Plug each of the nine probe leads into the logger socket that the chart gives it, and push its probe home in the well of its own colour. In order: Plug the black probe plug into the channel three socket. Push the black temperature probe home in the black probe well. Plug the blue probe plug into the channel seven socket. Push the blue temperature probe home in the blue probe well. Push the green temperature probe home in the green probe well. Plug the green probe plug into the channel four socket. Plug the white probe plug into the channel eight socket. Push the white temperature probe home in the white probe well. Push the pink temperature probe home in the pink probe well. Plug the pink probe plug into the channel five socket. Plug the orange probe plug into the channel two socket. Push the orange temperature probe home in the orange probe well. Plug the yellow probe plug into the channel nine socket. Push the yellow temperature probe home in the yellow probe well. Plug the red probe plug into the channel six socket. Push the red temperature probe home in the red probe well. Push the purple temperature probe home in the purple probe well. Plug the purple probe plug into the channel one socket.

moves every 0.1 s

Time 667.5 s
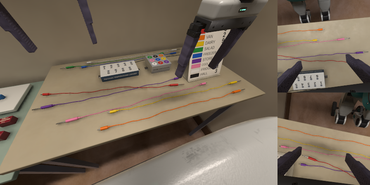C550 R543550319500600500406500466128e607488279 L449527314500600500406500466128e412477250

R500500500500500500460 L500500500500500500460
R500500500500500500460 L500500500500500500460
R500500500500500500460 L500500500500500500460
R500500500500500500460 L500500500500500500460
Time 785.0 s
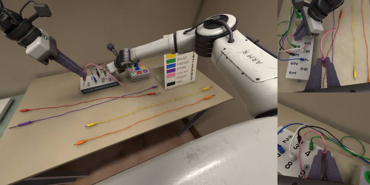C550 R448600386450568554573499568012e547526326 L434567336535591523553500415012e380515253

R502519498
R501512499
R500505500
R500503500
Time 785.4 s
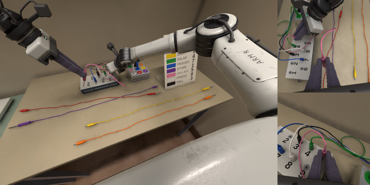C550 R448600385451569553573499569012e547525326 L434568336535591522553500416012e380515253

Re495496499
hold
hold
R500502500499500500510
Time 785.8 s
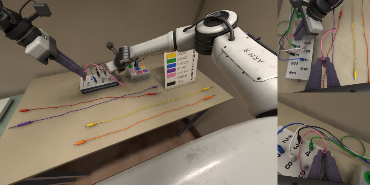C550 R448600385451570553573499568012e546524325 L434567336535591522553500416012e380515253

R500502500499500500506
hold
R500501500
hold
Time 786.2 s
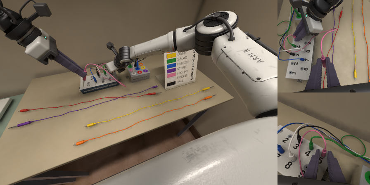C550 R448600385451570552573500568022e546524325 L434567336535591522553500415012e380515252

hold
hold
hold
R506491493500500500503
R513482483499499499500
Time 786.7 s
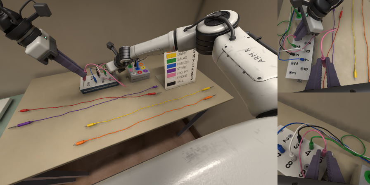C550 R449599384451570552573500568018e548523325 L434567336535591522553500415012e380515252

R520480469494493493500
R527483457488487487500 L500497500
R536489450486483484500 L502485502501499499500
R545496448486482483500 L508472507502499498500
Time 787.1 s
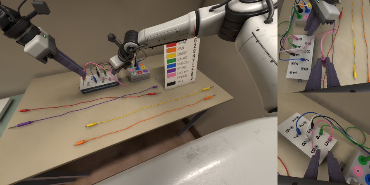C550 R461591367456583535561499579021e559513323 L435565336536590523554500416012e381514252

R552500452488483483500 L522466521503498495500
R556500457489483482500 L536469535505496492500
R560501462490484482500e526492491 L546479545507495490500
R562501466491484482500e525491490 L548490550508495489500
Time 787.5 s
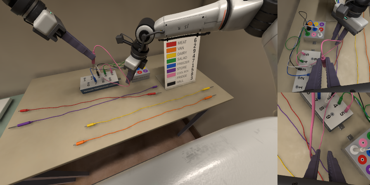C550 R485591349474596512540499592021e573510320 L449552350544585530558499418012e390511262

R564501470493485482500 L549496552509495489500
R566501475494486482500 L548500553509494489500
R568501480495486482500 L546504552509494490500
R569501484496486482500 L543509550509494490500
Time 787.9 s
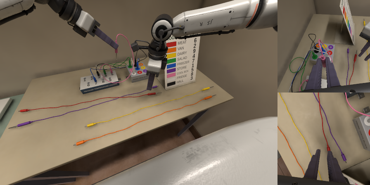C550 R513591338497600502519499598021e585508315 L469552372553573543564499423012e405517275

R570500488497486482500e523498486 L537520544509495491500
R570500491498486482500e523501486 L529531536508496493500
R570500494499487482500e529512486 L516541523505497496500
R570501497499488482500 L506547511
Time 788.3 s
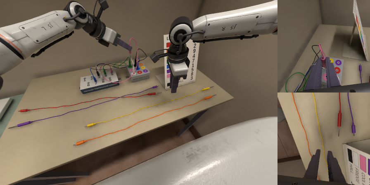C550 R539591334519598501500499600021e597510308 L482562386558563552567499426012e416528281

R570501501500488483500 L501543503
R570500503501487483500 L500534500
R570500504502488484500 L499519499
R568500506503488485500 L500507500500500500500
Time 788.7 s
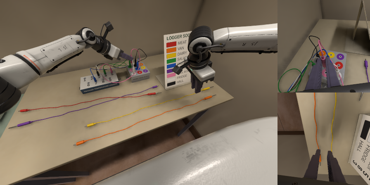C550 R572591335543590509480500598021e611518298 L483579388558562553568500427012e416536282

R565504507503489486500e532535467
R558508507503490487500e526536468
R540515505503494490500e515526480
R520520503502497494500e506514492
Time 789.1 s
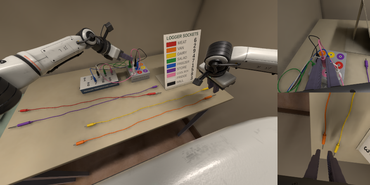C550 R595595338555581520467499594021e622532286 L482579388558562553568500427012e416536282

R507514501
hold
hold
L499503500
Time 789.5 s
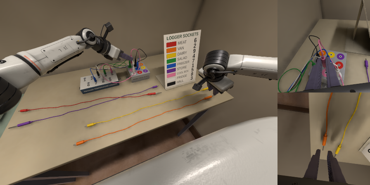C550 R597598338556580521465500594021e622533285 L483579388558562553568500427012e416536282

L499507500
L500509500
L500510500
L500511500
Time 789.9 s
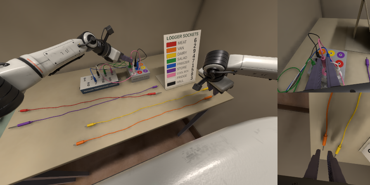C550 R597598338557580521465500594021e622533285 L482582388558562553568500427012e416538282

L500511500
L500507500
hold
hold
hold
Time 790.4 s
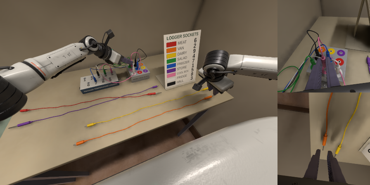C550 R597598338557580521465500594021e622533285 L482585388558562553568500427012e417540282

L500510500
L500520500
L500524499
L499525499499500500500
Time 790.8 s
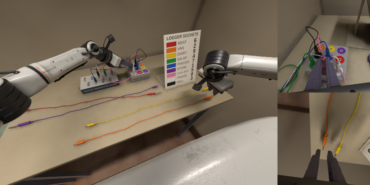C550 R597598338557580521465500594021e622533285 L482590388558561554568500427012e417543282

L499523499
L499517499
L499518498
L499517498
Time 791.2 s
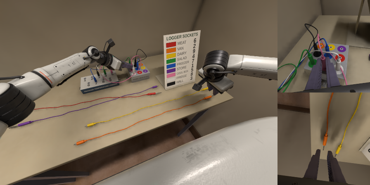C550 R597598339557580521465499594021e622533286 L482593389559559555568500427012e417546282

L499511499
L500505499
L500504499
hold
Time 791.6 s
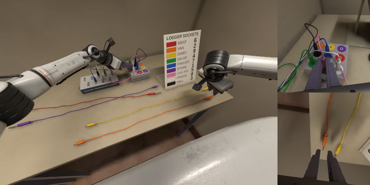C550 R597598338557580521465500594021e622533285 L482592388559560554568500427012e417545281

hold
L500502499499500501510
L500501499499500501506
hold
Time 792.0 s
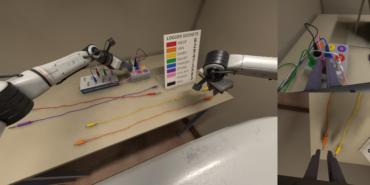C550 R597598338557580521465500594021e622533285 L482592388558561554568500427012e417545281

hold
hold
L500499500
hold
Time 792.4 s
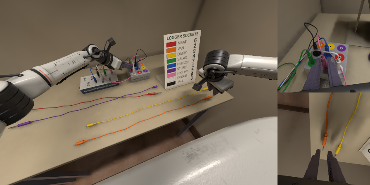C550 R597598338557580521465500594021e622533285 L483593388558561554568500427018e417544281

hold
hold
hold
L493491494500500500503e487490497
L487480487499500501500
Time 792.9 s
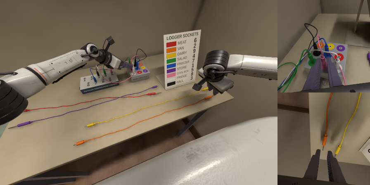C550 R597599338556580521465500594021e622533285 L480590386557562554568500427018e415543281

L486464483497501504500
L490455478494503507500
L491460462490504512500
L490473445486506516500
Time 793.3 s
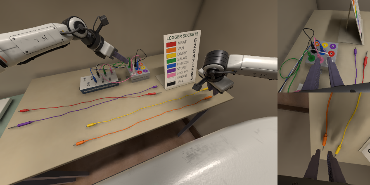C550 R597599338557580521465500594021e622533285 L476574372550575544565501424021e407526277

L486486435484506518500
L484495432484506519500
L481500432484507520500e495466485
L477501432485507520500
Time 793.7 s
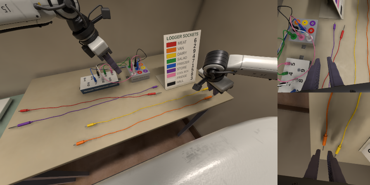C550 R597599338557580521465500594021e622533285 L468571344529593521558501418021e403510271

L474501432485507521500
L472501433485507521500
L469500435485506522500
L467500436486506523500
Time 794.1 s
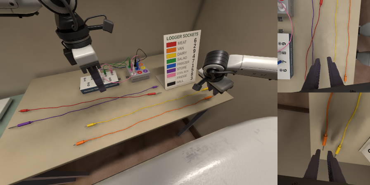C550 R597599338557580521465500594021e622533285 L457571318503600503551501414021e401499264

L465501437486507523500e504481489
L463501438486507524500e506482490
L462504440487507525500e508485494
L463509444488507525500e511490499
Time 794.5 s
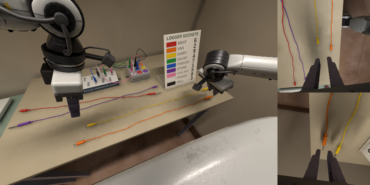C550 R597598338557580521465500594021e622533285 L442572292468594486542501409021e403491260

L469521455489506522500
L478534467492505517500
L488543482495503510500
L496545493
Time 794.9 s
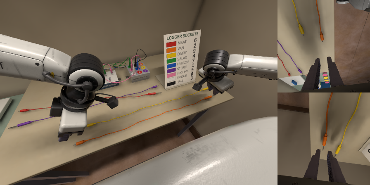C550 R597598338557580521465500594021e622533285 L431587277444580479535500406021e408495266

L500540498
L500532499
L500518500
hold
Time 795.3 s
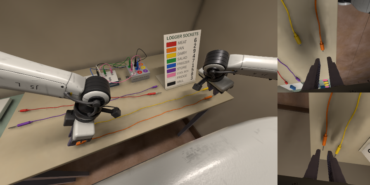C550 R597598338557580521465500594021e622533285 L431598276444580479535500406021e410502271

L501500500500500500500
hold
hold
R499509499501500495500 L501508501498500504500e515505509
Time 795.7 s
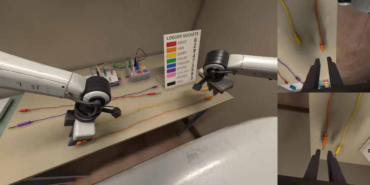C550 R597599338557579521466500594021e622533285 L431599277443579479535500406021e410503272

R498518499503500491500 L502517501497500508500
R498523499503499491500 L503523501497500509500
R498523499502499494500e487504519 L502523501497500507500
R499521499501500497500e491506513 L501520500
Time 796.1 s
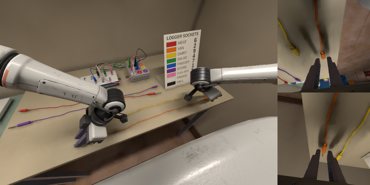C550 R596608338566571524465501594021e617532294 L432608277434571474535499407021e421510279

R499517500e494505508 L500516500500501501500
R499509500 L500510500
hold
hold
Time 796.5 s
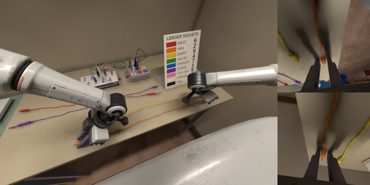C550 R596612338567571525465500594021e615534296 L432611277433570475535500406021e423514281

R500502500500500500479 L500501501500500499479
hold
hold
hold
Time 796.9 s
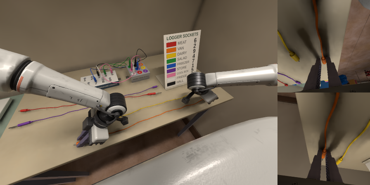C550 R596611338567570525465500594012e615534297 L432611277434571476535500406016e423514280

hold
hold
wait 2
R498488496499502503500 L503487499500499499500
R495472491498505506500 L505471500501499497500
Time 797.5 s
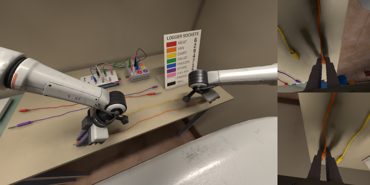C550 R596608336565572522467500594012e616533295 L433607277435572475535500406012e422512279

R490456484498508508500 L507453500502498496500
R483447480497511510500 L508443501502498495500
R474452481497514512500e496480502 L506443503502498495500
R467461484497516513500e491471509 L504448504501498495500
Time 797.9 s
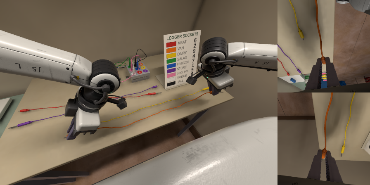C550 R588590330556582511481499598012e618529291 L436587278441577477537501407012e415498271

R458469488498519515500e486470513 L502449509502497493500e485472474
R443479492499522519500e482474517 L498445516504496490500e484466465
R432487500501523522500e479478519 L490451525506495486500e476476465
R428493509503523522500e478482519 L479469539508493483500e465497473
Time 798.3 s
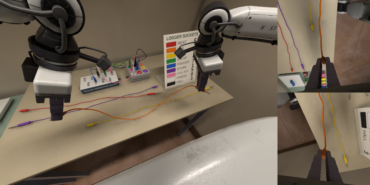C550 R561579327530595496516499599012e611518298 L433563287458588480544500410012e406486257

R428497518504523521500e479487517 L474486552510492480500e462514482
R430498526506522521500e479490516 L477496561513491477500e466521489
R433497533508522520500e480492515 L484500565515491476500e472523495
R437497539510522519500e480494515 L491501569517490476500e477527501
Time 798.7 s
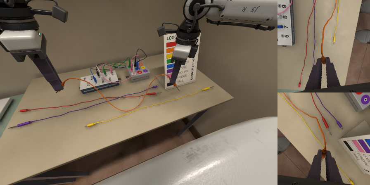C550 R536578336504600498544500590012e601512306 L425560309489599491554499416012e392493252

R442497546511522518500e480496514 L495502571519490476500
R447497552513521517500e480498513 L497502572520490476500
R452497557515521516500e480500513 L497502573520490477500
R458497561516522515500e479500513 L495503572520490478500
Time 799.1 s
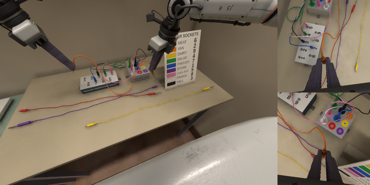C550 R510576361480596522573500568012e592511312 L423561344527594523567499426012e386506255

R465497566517522514500e477500513 L493507569520490480500
R471497569518523512500e475501513 L490514564519491482500
R479498570520523511500e473503513 L489524554517492486500
R488499570521523509500e473504512 L490536540513494489500
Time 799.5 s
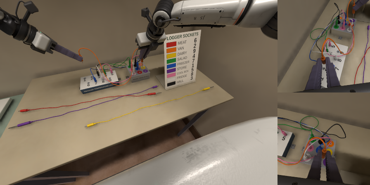C550 R499575390478582552592500539012e581511317 L418568369543576549575500434012e385520260

R495503560519519507500e475507511 L493543525509496493500
R499510540513513504500 L498548512
R500513521508507502500 L501546504
R501508508504503501500 L502538501
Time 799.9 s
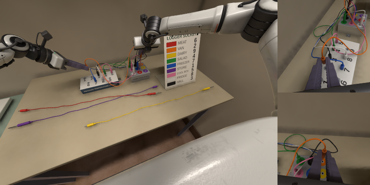C550 R498579404484571568597500523012e573514321 L416588373545571554577500436012e384533262

L501526500
L501512499
R500500500
L500500500
hold
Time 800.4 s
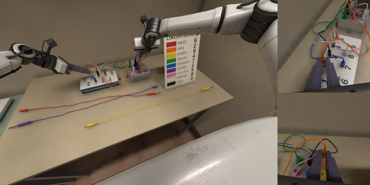C550 R498579405484571569597500523012e572514321 L416593373545571554577500436012e385537262

hold
hold
R501504501 L501505499501500499500
R502508501499500501500 L501509499
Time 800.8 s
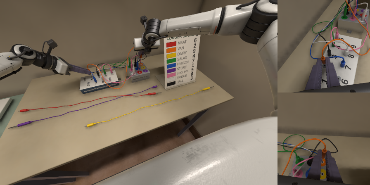C550 R498580405484571569597500523012e572515321 L416594373545570555577500436012e384537262

R502510501 L500510500
R502510500 L500509500
R501511500 L500509500
R500511500 L500509500
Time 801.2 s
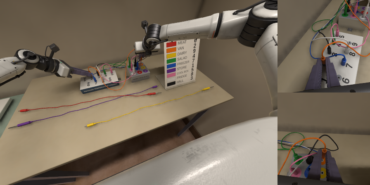C550 R499584405483571568597501523012e573517322 L416598373545570555577500436012e384540262

L501507500
R500503500
hold
hold
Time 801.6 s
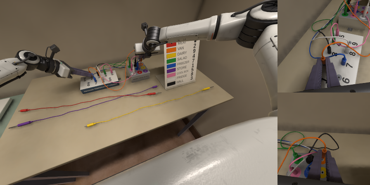C550 R499586405483571568597501523012e573518322 L416598374546570555577500436012e384540262

R500510501 L500513499
R500520501499500500500 L500520498
R500525500 L499521498
R500526500e495508503 L499523498
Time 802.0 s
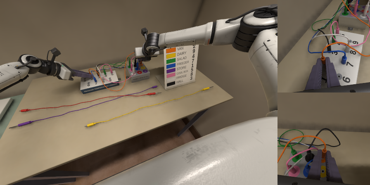C550 R499592406483571569597501523012e572521324 L416600374546568557577501437012e384543262

R500525500 L499520498
R500519500 L499519497
hold
L499518498
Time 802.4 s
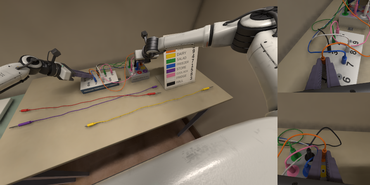C550 R499593406483569570597501523012e571522324 L416600374546567558577501437012e384543262

R500513500 L500510499
R500507501 L501502500
R500506501 L501500500
hold
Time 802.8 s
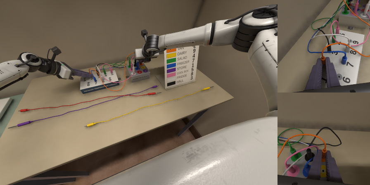C550 R499592405483570569597501523012e572521323 L416600374545570556577500436012e385542262

hold
R500510500
R500515499
R500520499
R501524498
R501525498
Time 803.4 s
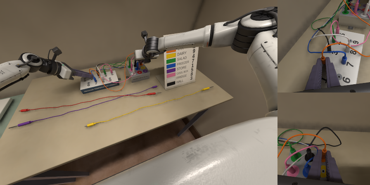C550 R499593406483569571597501523012e572522324 L416600374545570556577501437012e385542263

R501524498
R501515499
R500507500
R500505500
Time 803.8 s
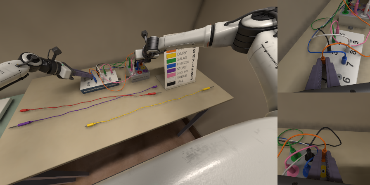C550 R499593405483569570597501523012e572522323 L416600374545570556577501437012e385542262

hold
hold
R500503501499500500510 L500500500499500500510
R500502501499500500506 L500501500499500500506
R500501501
